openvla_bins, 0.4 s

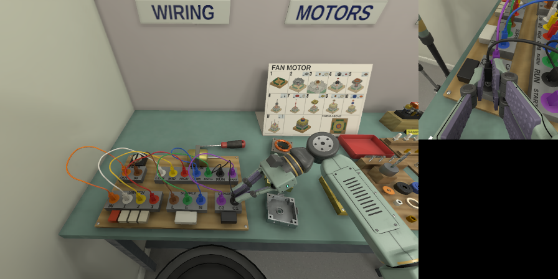R 87 156 470, -82 54 17, -29 -66 69, 10. Base. Camera 503, 0 -73 -69

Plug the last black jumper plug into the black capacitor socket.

129 128 128 133 139 116 0 128 128 128
